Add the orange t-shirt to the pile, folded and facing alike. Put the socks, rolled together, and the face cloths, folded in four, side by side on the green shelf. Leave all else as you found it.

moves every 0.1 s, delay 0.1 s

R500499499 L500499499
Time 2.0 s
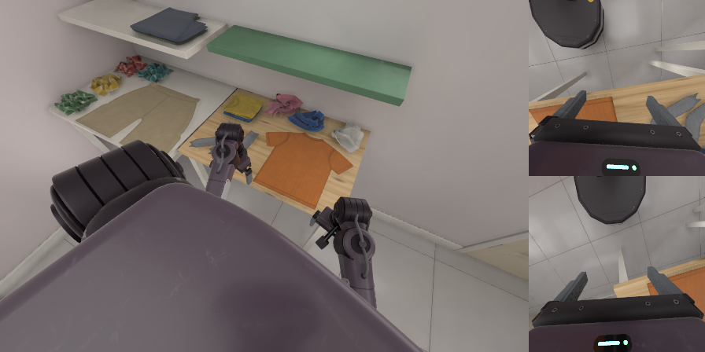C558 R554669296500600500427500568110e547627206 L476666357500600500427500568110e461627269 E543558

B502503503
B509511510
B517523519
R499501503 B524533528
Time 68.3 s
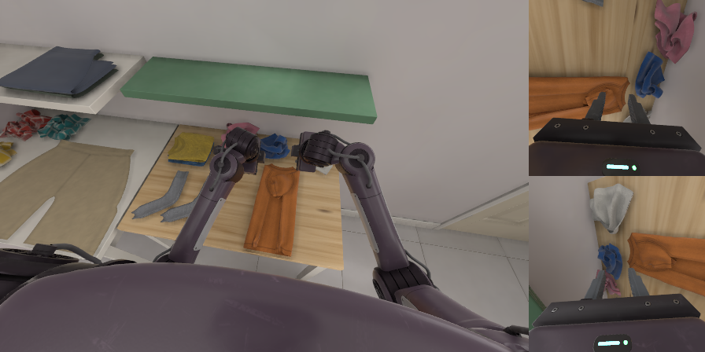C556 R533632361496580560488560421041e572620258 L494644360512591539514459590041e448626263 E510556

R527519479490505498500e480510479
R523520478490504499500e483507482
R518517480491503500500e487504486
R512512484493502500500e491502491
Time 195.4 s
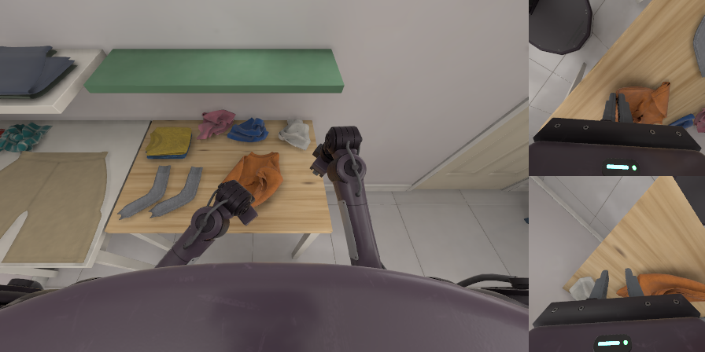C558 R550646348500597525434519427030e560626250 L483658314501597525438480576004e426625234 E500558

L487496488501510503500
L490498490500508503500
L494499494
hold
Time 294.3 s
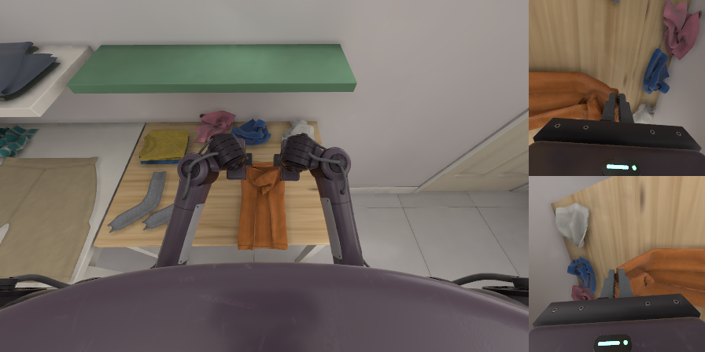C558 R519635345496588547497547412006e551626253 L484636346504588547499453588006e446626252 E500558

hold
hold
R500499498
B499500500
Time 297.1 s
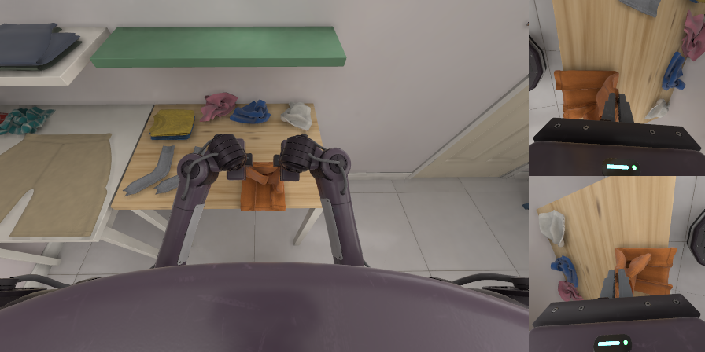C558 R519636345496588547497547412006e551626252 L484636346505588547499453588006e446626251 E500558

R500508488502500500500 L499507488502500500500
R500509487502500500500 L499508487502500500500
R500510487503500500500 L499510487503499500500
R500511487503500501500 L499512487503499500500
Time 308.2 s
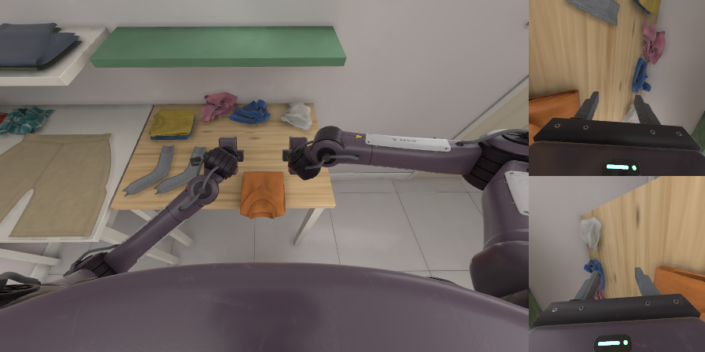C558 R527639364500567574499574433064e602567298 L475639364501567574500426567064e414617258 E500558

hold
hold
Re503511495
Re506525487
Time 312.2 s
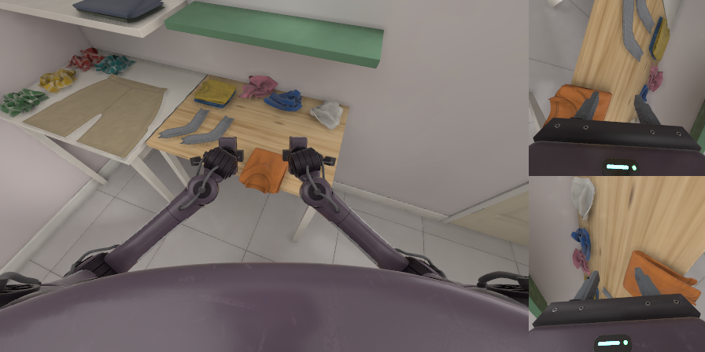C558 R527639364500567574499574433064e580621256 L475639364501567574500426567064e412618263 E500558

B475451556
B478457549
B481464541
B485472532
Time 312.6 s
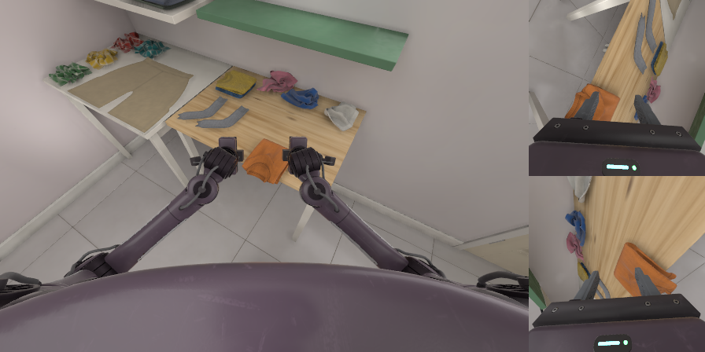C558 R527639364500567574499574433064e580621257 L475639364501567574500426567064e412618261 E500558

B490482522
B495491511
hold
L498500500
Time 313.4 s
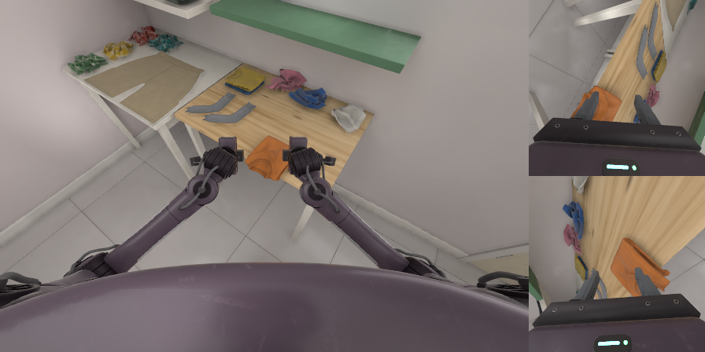C558 R527639364500567574500574433064e583621256 L475639364501567574500426567064e414618258 E500558

hold
hold
R497499492502499502500 L504499497502501501500
R494500484505499503500 L509499495505501502500
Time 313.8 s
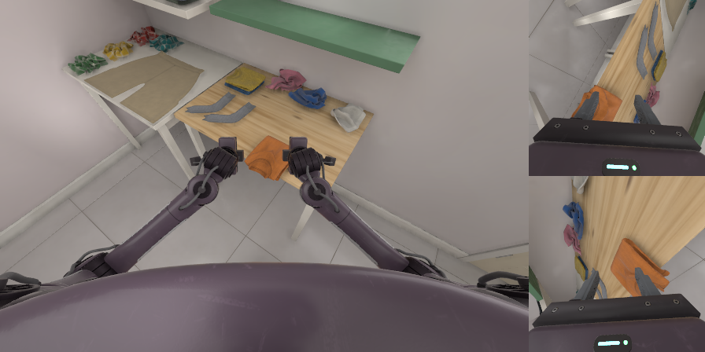C558 R527639363500567575499575433064e582621256 L475639364501567574500426567064e414618258 E500558

R492500479507499504500 L512500494507502503500
R492501478508499505500 L511502493508502504500
R490503477508498506500 L511504493509502504500
R489505476509498507500 L511505494509502504500
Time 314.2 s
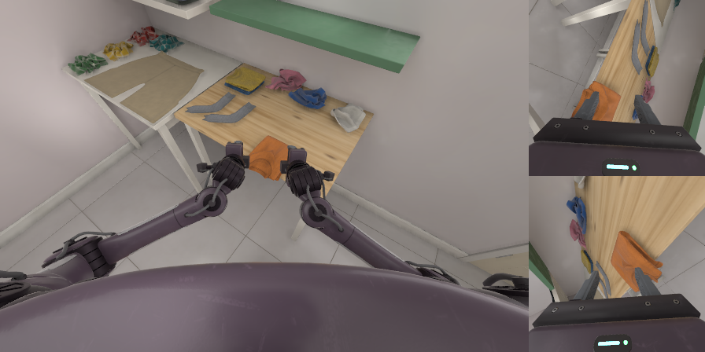C558 R523639355494558581495581441064e588620251 L480640361500558581506419558064e408612266 E500558

R490507477510498507500 L511507494509503505500
R491508478511497507500 L511508494510503505500
R491510481511497507500 L509509495511503505500
R492511484511498508500 L508510496512503505500
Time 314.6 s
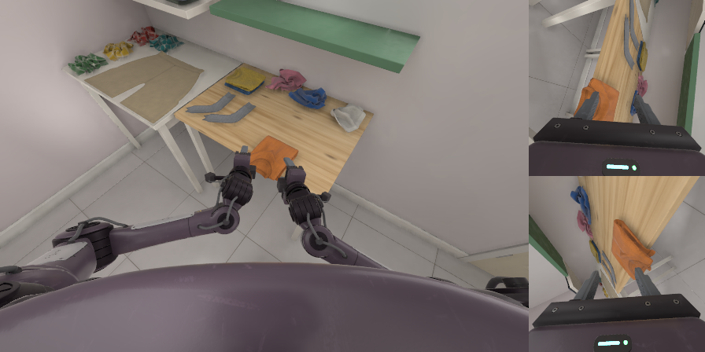C558 R519643345485544589488588454064e593619241 L484643359500545589514412545064e410609273 E500558

R494513488511498508500 L505512498511502504500
R497514492511498507500 L503514499511502502500
R498517496511498502500 L502518500510501499500
R498521499511499497500 L501523500509500495500
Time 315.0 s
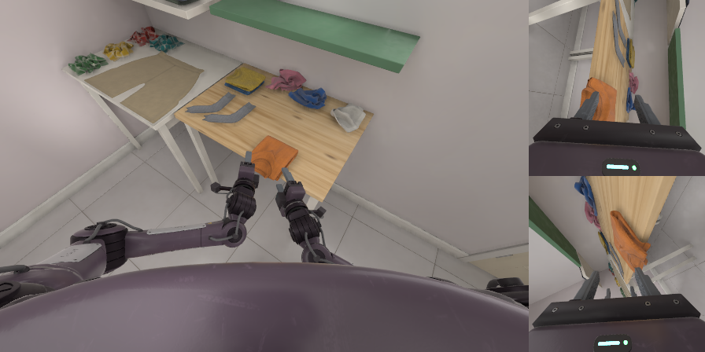C558 R517649341479527594480593469064e594618236 L486649359501529596520406529064e414611274 E500558

R498526500510499494500 L500527501508500494500
R498529501509500494500 L499530501508501494500
R498531502508500494500 L500530501507500495500e519509496
R498530502507500495500 L499529501506500496500e522509497
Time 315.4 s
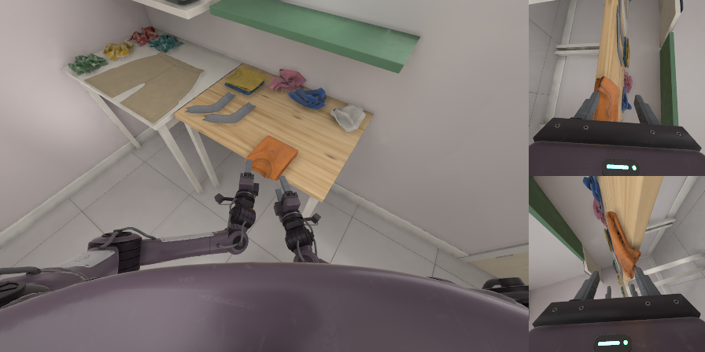C558 R516661341479514597487598483064e588621236 L486662360504517599512402516064e420616271 E500558

R499527503506500496500 L498525501506500496500e522508496
R499522502505500496500 L498521500504500497500
R499512501 L499511500502500498500
R500503500
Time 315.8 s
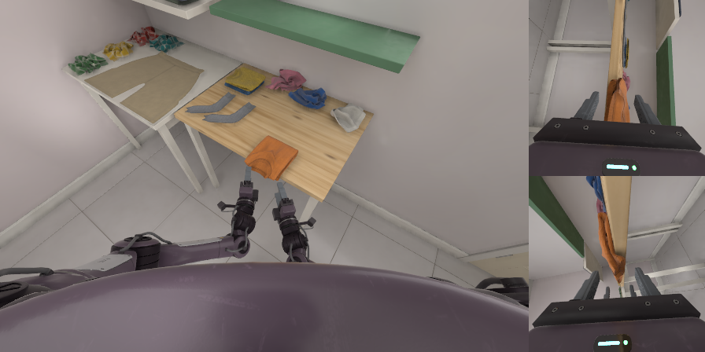C558 R515672343480507598494599492064e579624238 L486672361504509599506401509064e430619269 E500558

L499500499
hold
R500499499500500500510 L500500500500500500510
R500500501 L500499502
R499500504 L500499504
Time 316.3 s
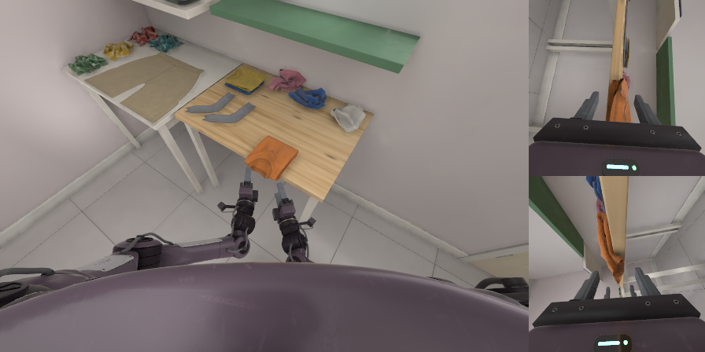C558 R515673343480507598494599491064e579624239 L486673361504509600506401509064e431620269 E500558

R499499506 L500499505
R499499505 L501499505
R499500504 L501500505
R499500504 L500500505
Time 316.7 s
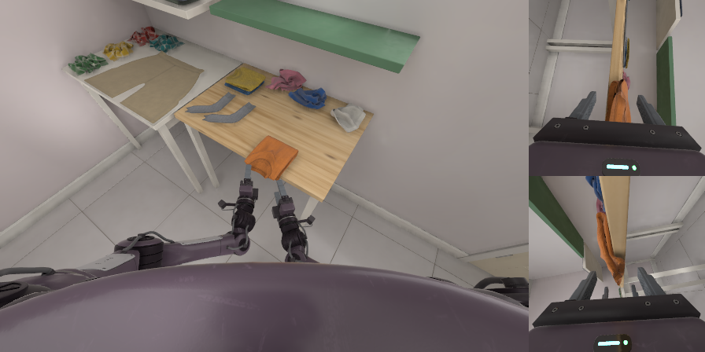C558 R515673345480507598494599491074e578624240 L486673363504509600506401509074e432620269 E500558

R499499505 L499499505
R498499505 L500499505
R498499504 L500499505
R499500504 L500499505
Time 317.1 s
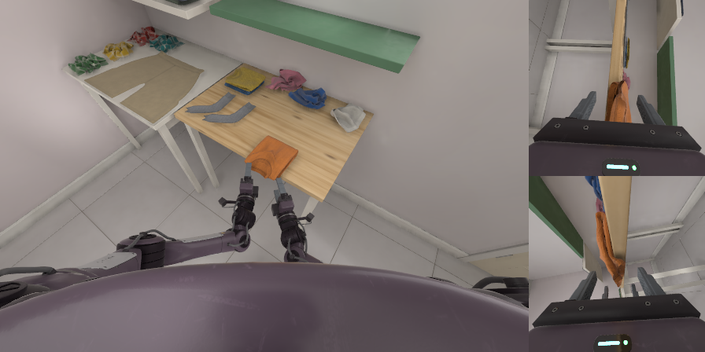C558 R515673348480507598494599491074e577625242 L486673366504509600506401509074e433619270 E500558

R499500504 L500499504
R499499504 L500499504
R499499505 L500500505
R499500505 L501500505
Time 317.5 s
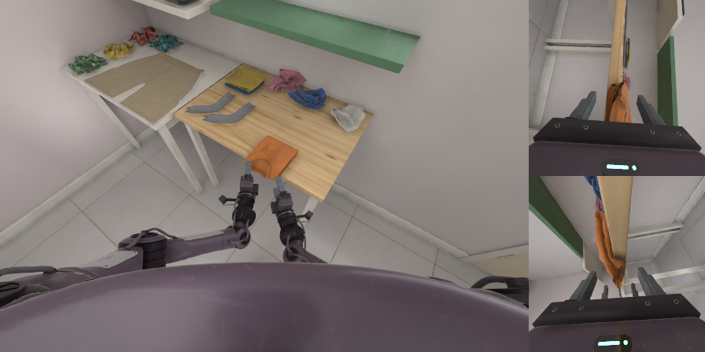C558 R514673350480507598494599491074e576625243 L486673368504509600506401509074e434619271 E500558

R498500505 L501499504
R498499504 L500499504
R499499504 L499500505
R499499504 L499500505
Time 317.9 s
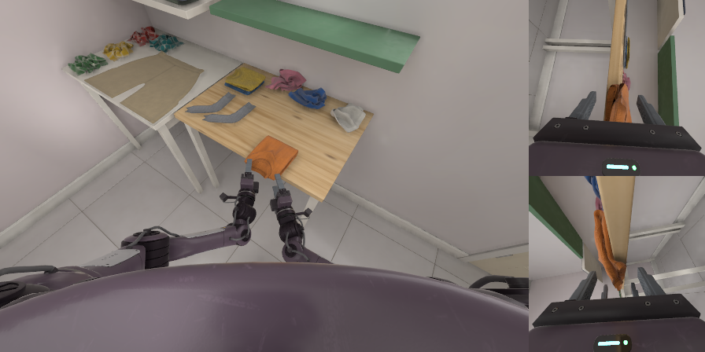C558 R513673352480507598494599491074e574625244 L486673371504509600506401509074e435619272 E500558

R499499504 L500499505
R499499505 L500499505
R499500505 L500499504
R499500505 L501499504500500501500
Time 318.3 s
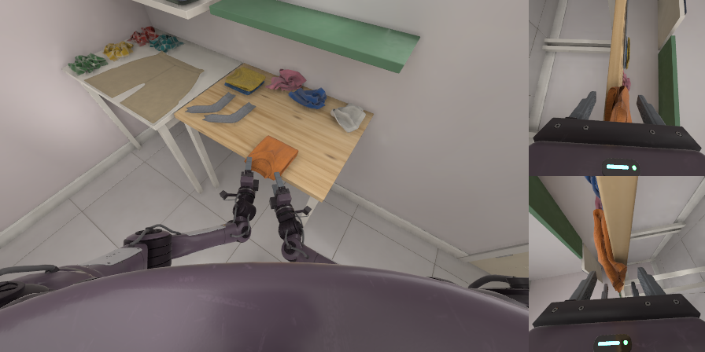C558 R513673355480507598494599491074e573625246 L486673373504509600506401509074e436619273 E500558

R499499504 L501499505
R499499504 L500499505
R499500504 L500500504
R498499505 L500500504
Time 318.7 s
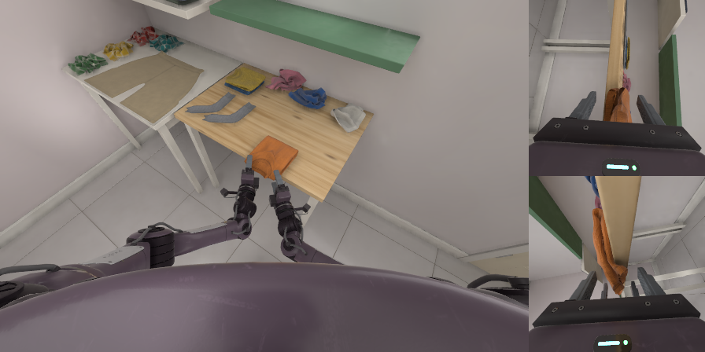C558 R513673357480507598494599491074e572625247 L486673376504509600507401509074e438618274 E500558

R498499505 L500499505
L500499504
R500500500
hold
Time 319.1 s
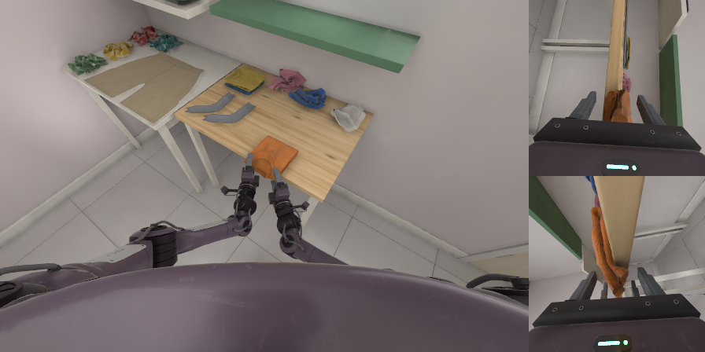C558 R512673359480507598494599491074e571625249 L487673378504509599507401509074e440618274 E500558

R500499499
R500499499500500500486 L500499499500500500486
L500499499
R500498499500500500472 L500498499500500500472
L499497499
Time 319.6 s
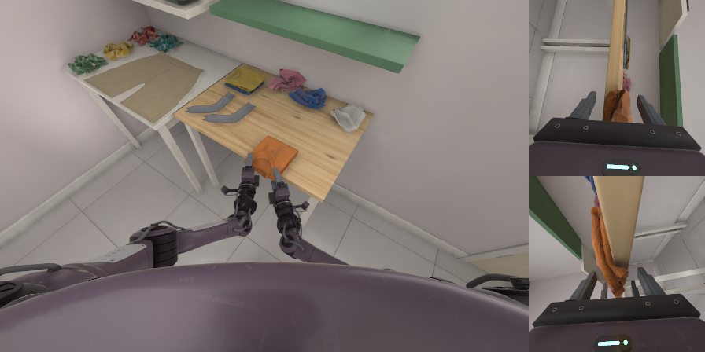C558 R512673359480507598494599491074e571625249 L487673378504509599507401509074e440618275 E500558

R500498499500500500462 L499497499501500500460
R500497499 L500497499
R500497499500500500490 L501498499500500500471
R500498499500500500490 L500498499
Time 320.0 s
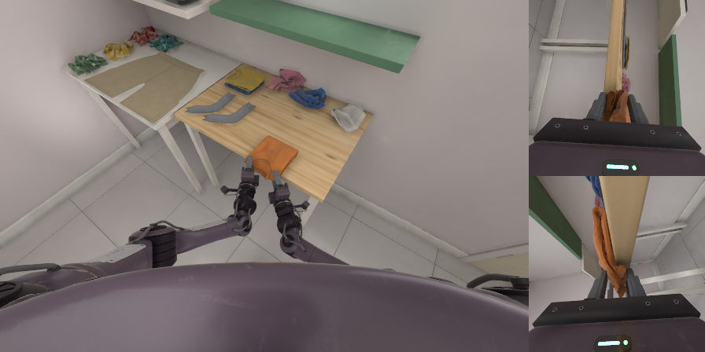C558 R512672359480507598494599491033e572625249 L486673378504509600507401508031e439618275 E500558

R500498499500500500490 L500497499500500500490
R500498499500500500490 L500497499
R500498499500500500490 L500498499500500500493
R500498499500500500493 L500498499500500500493
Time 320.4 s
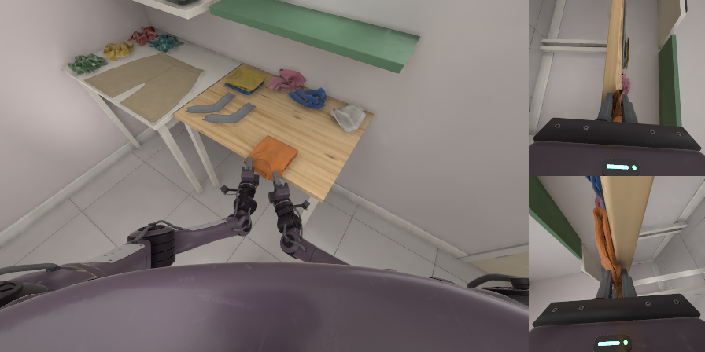C558 R512672359480508598494599491014e572625248 L486672378504509600507401509009e438618275 E500558

R500497499500500500493 L500498499500500500495
R500498499500500500495 L500498499500500500495
R500499499501500500495 L499498499500500500495
hold
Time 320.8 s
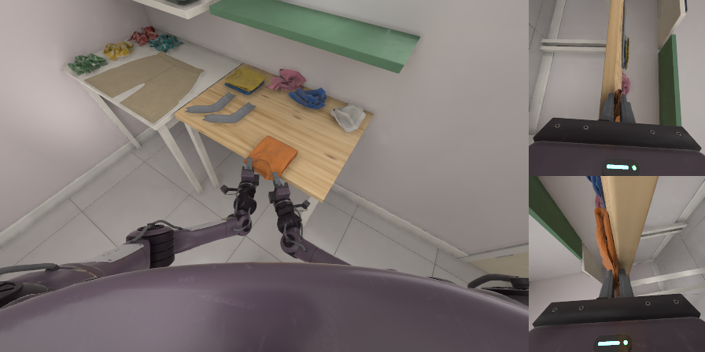C558 R512671359480508598494599491008e573625248 L487671378504509600507401509009e438618275 E500558

hold
hold
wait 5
R499499499e503498510
Re507496519
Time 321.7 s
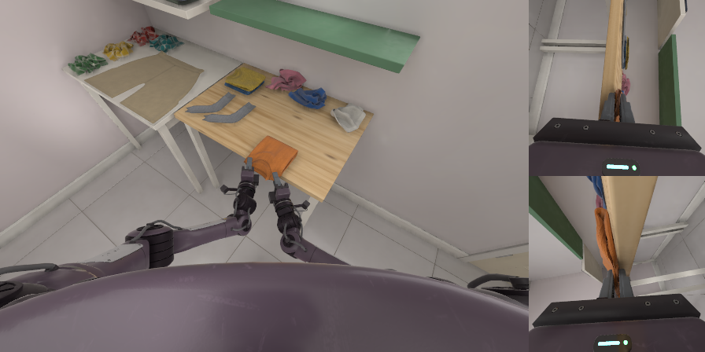C558 R512671359480507598494599492008e572625248 L486671378504509599507401509008e437618275 E500558

Re508494522
Re507493523
R500499500e505493523
Re504492522 L500499499
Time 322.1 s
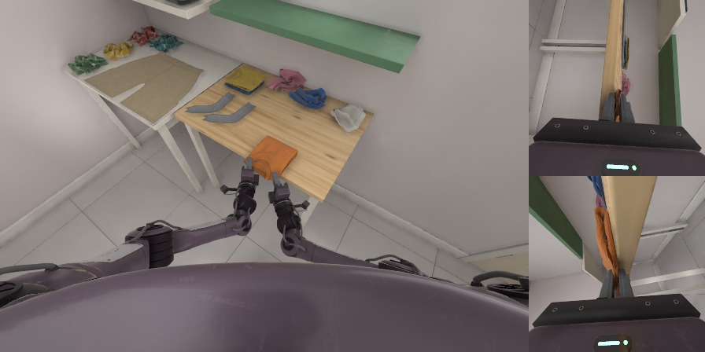C558 R512671359480507598494599492008e576623257 L486671378504509599507401509008e437618275 E500558

Re502492522
Re501491522
Re500491522
Re499490521
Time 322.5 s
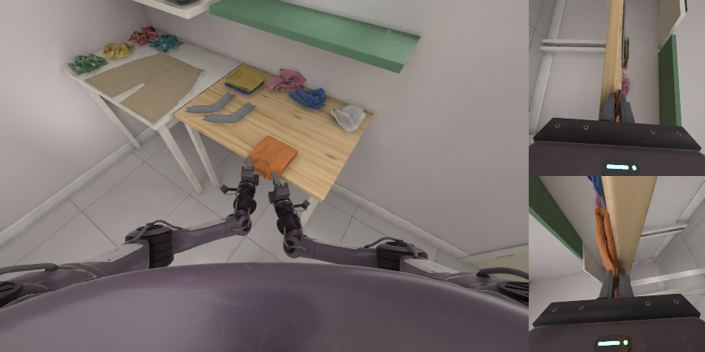C558 R512671359480507598494599492008e577619266 L486671378504509599507401509008e437618275 E500558

Re497490521
Re495490520
Re495490520
R500493499499500500500 L500494499
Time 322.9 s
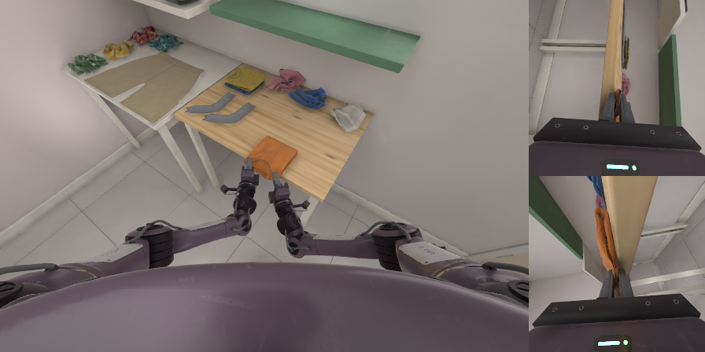C558 R512671359480507598494599492008e576615275 L486671378504509599507401509008e437618275 E500558

R500486499 L500487499
R500481499499500501500e511490508 L500482499499500500500
R501478500499500501500e512488509 L500480499
R500477501499500501500e514488508 L500478500499500500500
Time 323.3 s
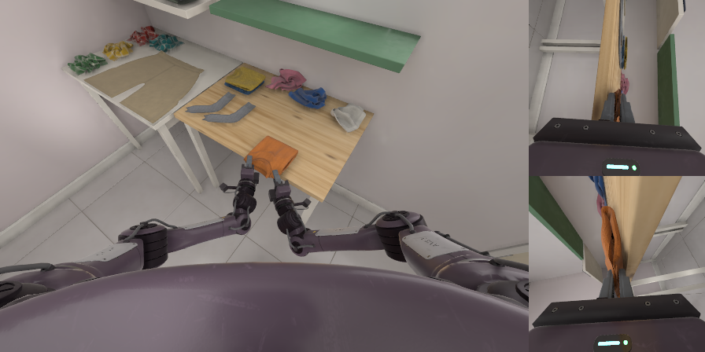C558 R512666359480508598493599490008e579611280 L486667378504510599507401510008e433617275 E500558

R501475502499500501500e514488507 L500478500499500501500
R503473504498500501500e516486507 L501476502499500501500
R505473506498500502500e517485507 L503475503499500501500e490491509
R507472509498500502500e518483507 L506474506498500501500
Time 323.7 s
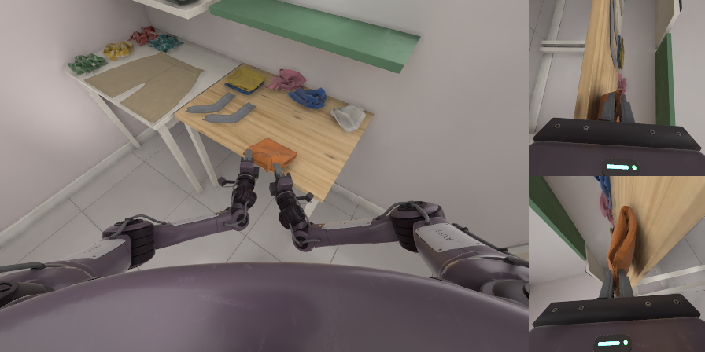C558 R513656360480511597492599487008e587605284 L487658378504512599508401512008e426614277 E500558

R509471512498500502500e519481507 L507473510498500501500
R510470514498500502500 L509473512498500502500
R511469515498500502500 L510473513498500502500
R512468519 L510471515498500501500
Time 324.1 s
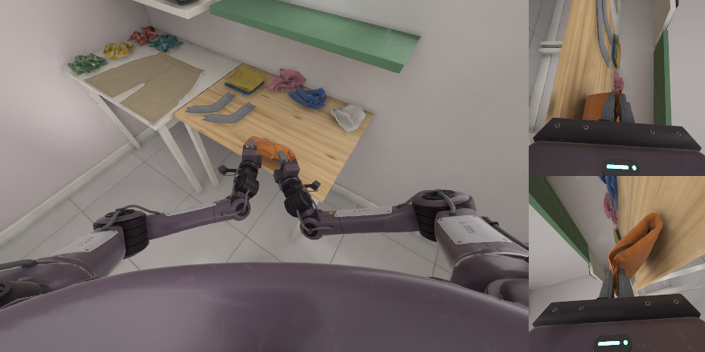C558 R517643366480514597489598484008e595597286 L490646382504516599511402515008e424610281 E500558

R513467524499500501500 L510471516
R512468525498500501500 L511470520499500501500
R511470524498500501500e514477504 L512470523499500501500
R508475517498501503500 L510471522499500501500
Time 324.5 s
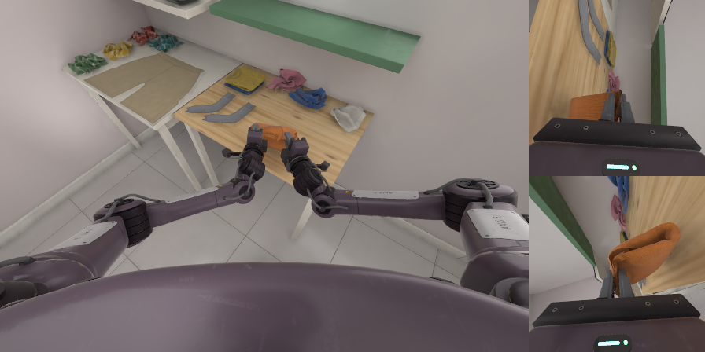C558 R522629376480516597487597481008e603588287 L495634391503518598512402517008e426607287 E500558

R503480508498504505500 L508474519
R501486501497507506500 L505479511499504500500
R500487498497509508500 L502484504499508500500
R500488496497510509500 L501486500501510499500
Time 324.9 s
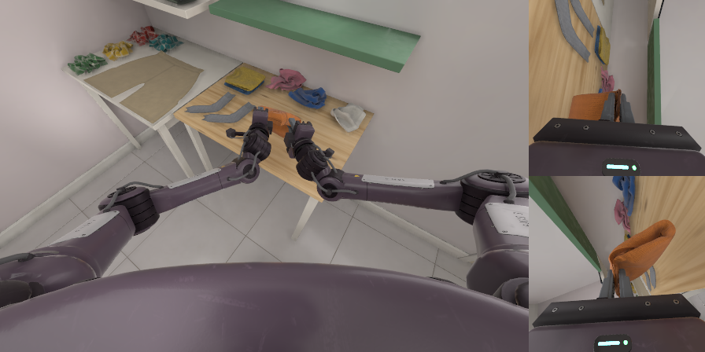C558 R525621381484518597479595479008e605583287 L498623399505520598514403519008e427603291 E500558

R501489495497511509500 L503487498501512499500
R502490494496511510500 L506489496501513499500
R502491493496511510500 L507489495501513499500
R503491492497511509500 L509490493501513499500e485491500
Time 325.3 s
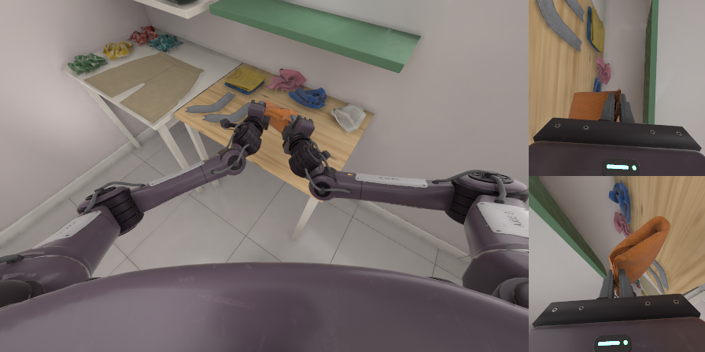C558 R526616379497522597462590478008e603586289 L501617399522519596516402515008e420601290 E500558

R502491490497511509500 L510490492501513499500
R503492488497510509500 L512491491500513499500
R503493487497510509500e489491514 L513491490501513499500
R502494485497510508500e487479521 L514492489501512499500
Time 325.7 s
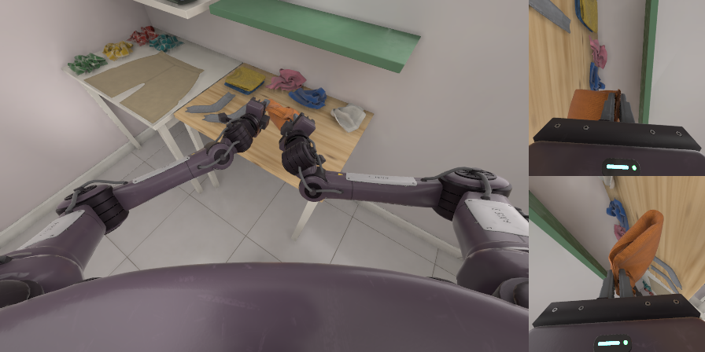C558 R527613376508528596447582480008e598586292 L505614396540518590517402512008e413598289 E500558

R501494483497510508500e484469525 L515493489501512499500
R501495481497509508500e482459526 L516494489501511499500
R501495480497509508500e483455521 L516495488501511500500
R501495479497509507500e487462513 L517495487501511500500
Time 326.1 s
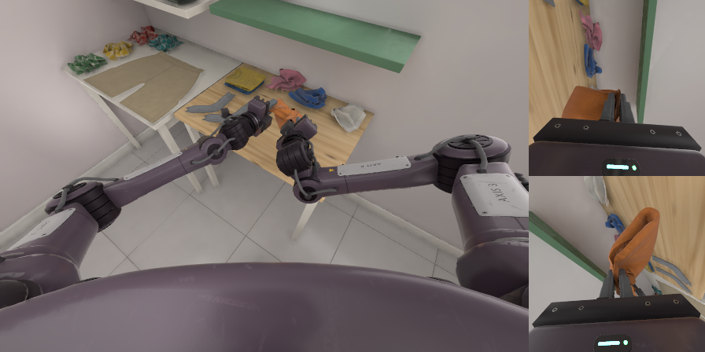C558 R528611369517534592434574485008e592571303 L512611392556516581517402507008e411596289 E500558

R501496477497509507500e493475507 L516496487501510499500
R501498477497508507500e497487503 L516497487501509499500
R501498478497507506500e500494501 L516497487500509500500
R501498479498507505500e501497499 L516498488500508500500
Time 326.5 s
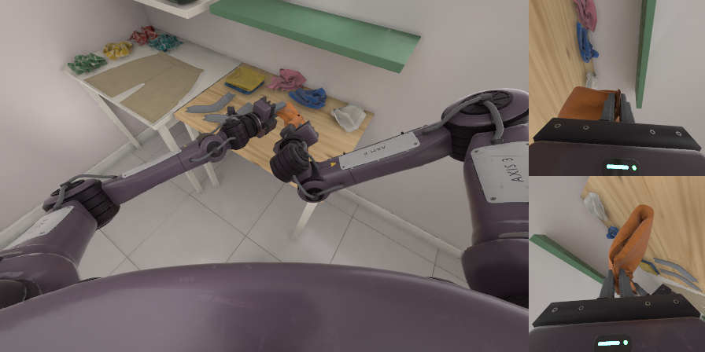C558 R529609360525541588425566491008e588557307 L519610386568514572517402503008e411594290 E500558

R500498479498506505500e503500499 L515499489501507500500
R500499480498505505500e505504498 L513498490501506499500
R500499482499505505500e504505498 L512498490501506499500
R499499488499503503500e502505499 L508499493
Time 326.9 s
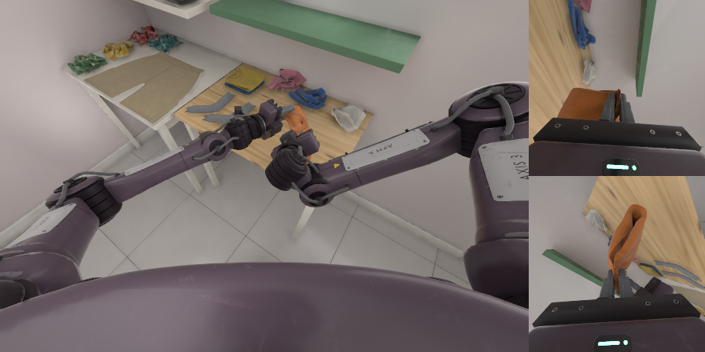C558 R529609352529546584420560496008e589555307 L525609382575514564517401501008e412594292 E500558

Re501505499
R500500498
hold
hold
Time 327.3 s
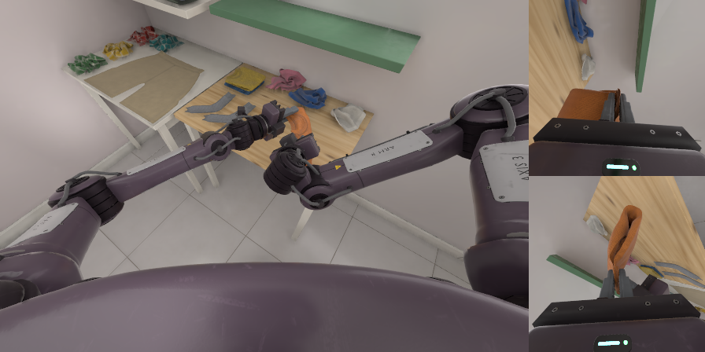C558 R529609349530547583418557497008e589555307 L528609380577513562517401500008e413594292 E500558

hold
L500498499
hold
L500498499
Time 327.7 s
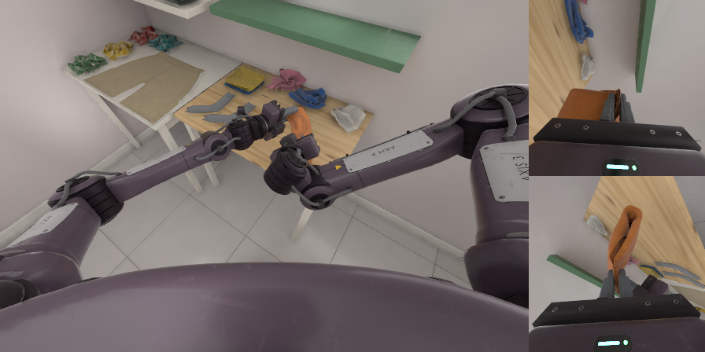C558 R529609349530547583418558497008e589555307 L527609381577513562517401500008e413594292 E500558

hold
hold
hold
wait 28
R500501499 L500501499
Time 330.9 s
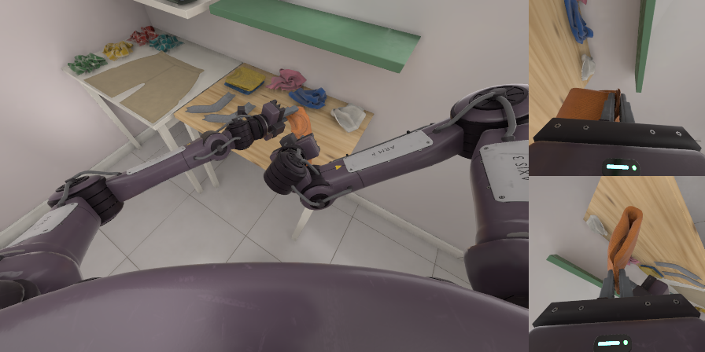C558 R529609349530547583418558497008e589555307 L527609381577513562517401500008e413594292 E500558

R500507499e501512499 L500507499e502508501
R500516498e501520500 L500516499e502516501
R500522499e500524500 L500522499e502521501
R500523499e499525500 L500523499e502522501
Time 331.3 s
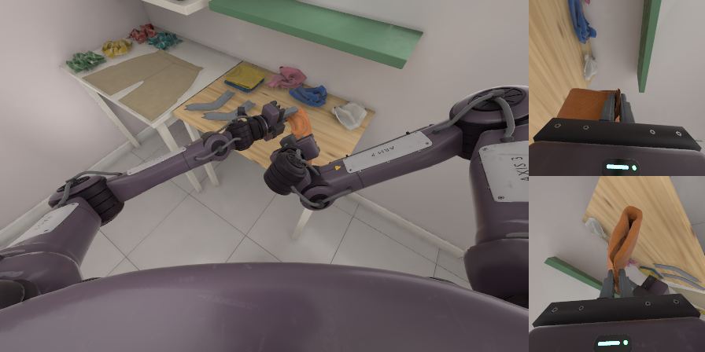C558 R529610349530547583418558497008e589555307 L527610381577513562517401500008e413593292 E500558

R500522498e500525500 L500522499e502522501
R499517498e501523499 L500517499e501521501
R500509498e502517499 L500508498e501514502
Le501505502
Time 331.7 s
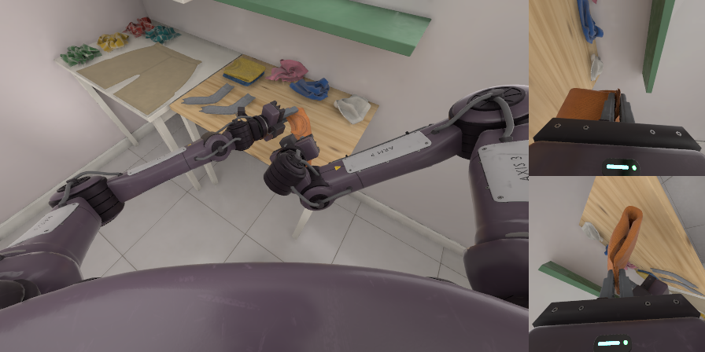C558 R529610349530547583418558497008e589555307 L528610381577513562517401500008e413593292 E500558

hold
hold
hold
hold
hold
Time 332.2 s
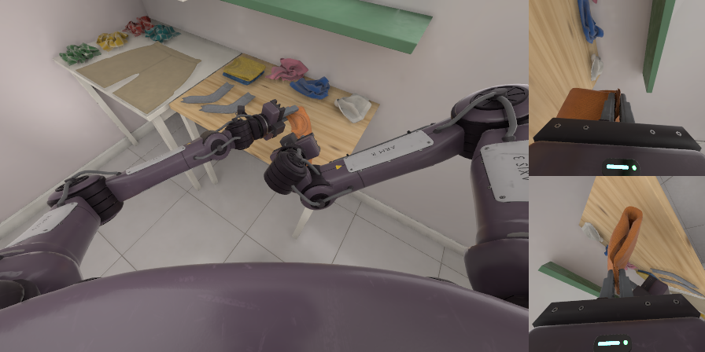C558 R529609349530547583418558497008e589555307 L527609381577513562517401500008e413593292 E500558

B501502499
B504506497
R499499499 B509511494
B513515491
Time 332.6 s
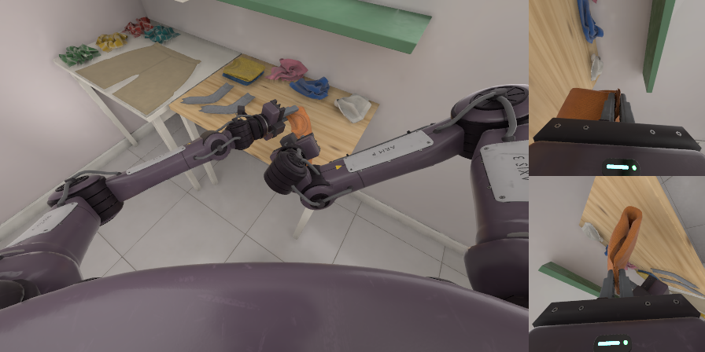C558 R528609349530547583418557497008e589555307 L527609381577513562517401500008e412594292 E500558

B517520489
B521525487
B524530484
L498499499 B528534482
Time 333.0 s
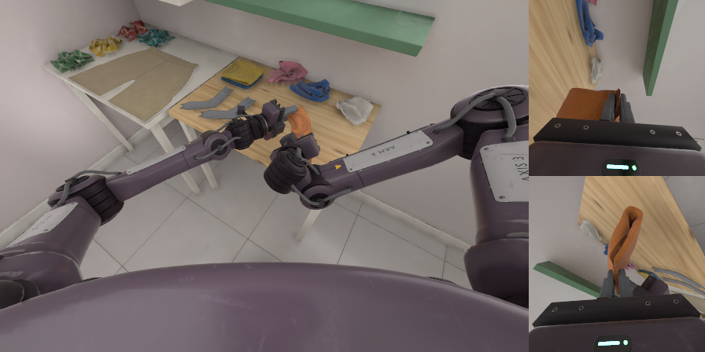C558 R528609349530547583418557497008e590556306 L527609381577514562517401500008e413594291 E500558

B531537480
B534540478
B536543476
B539546474
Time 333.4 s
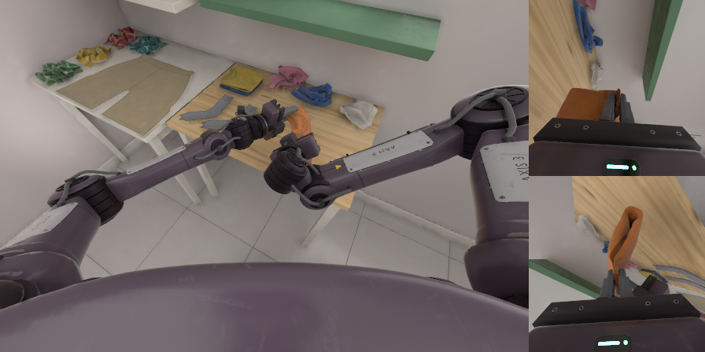C558 R529609349530547583418557497008e591556306 L527609381577513562517401500008e414594290 E500558

B541549473
B543551472
B544552471
B546554470
